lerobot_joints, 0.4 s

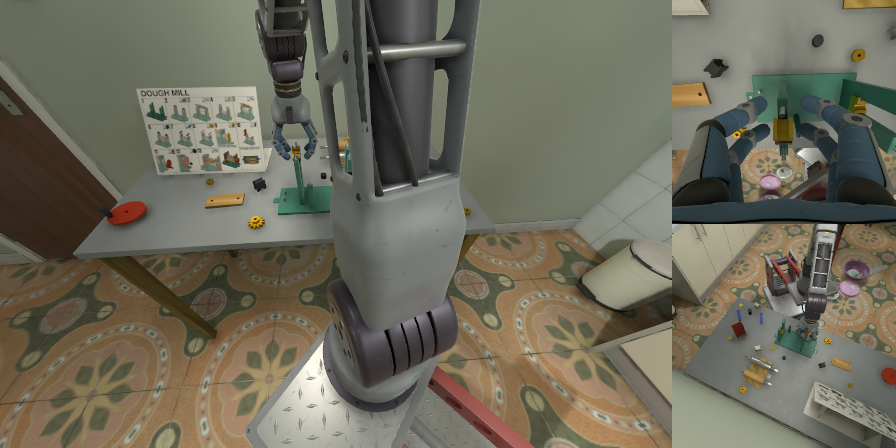R joints 30 13 110 -2 51 107, 734 -254 165, 6 -6 -100, -73 -68 0, 36, tips 18 -26 147, 18 26 146, -18 26 147, -18 -26 146. Torso joints 308. Base. Head -51 47. Camera 291 128 480, 43 -53 -73, -78 -62 0
{"j1.pos": 30.4, "j2.pos": 13.5, "j3.pos": 110.4, "j4.pos": -1.6, "j5.pos": 51.3, "j6.pos": 107.4, "grip.pos": 29, "thumb_x.pos": 18.4, "thumb_y.pos": -25.9, "thumb_z.pos": 146.6, "index_x.pos": 18.4, "index_y.pos": 26.5, "index_z.pos": 146.4, "middle_x.pos": -18.4, "middle_y.pos": 26.1, "middle_z.pos": 146.6, "ring_x.pos": -18.4, "ring_y.pos": -25.6, "ring_z.pos": 146.5, "t1.pos": 307.9, "forward.pos": 0.0, "left.pos": 0.0, "turn_left.pos": 0.0, "pan.pos": -51.4, "tilt.pos": 46.8}

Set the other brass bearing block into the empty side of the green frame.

{"j1.pos": 27.5, "j2.pos": 5.8, "j3.pos": 120.7, "j4.pos": -11.1, "j5.pos": 34.9, "j6.pos": 117.3, "grip.pos": 29, "thumb_x.pos": 18.4, "thumb_y.pos": -25.7, "thumb_z.pos": 147.1, "index_x.pos": 18.4, "index_y.pos": 26.4, "index_z.pos": 146.5, "middle_x.pos": -18.4, "middle_y.pos": 26.4, "middle_z.pos": 146.7, "ring_x.pos": -18.4, "ring_y.pos": -26.0, "ring_z.pos": 146.6, "t1.pos": 307.8, "forward.pos": 0.0, "left.pos": 0.0, "turn_left.pos": 0.0, "pan.pos": -51.3, "tilt.pos": 46.8}
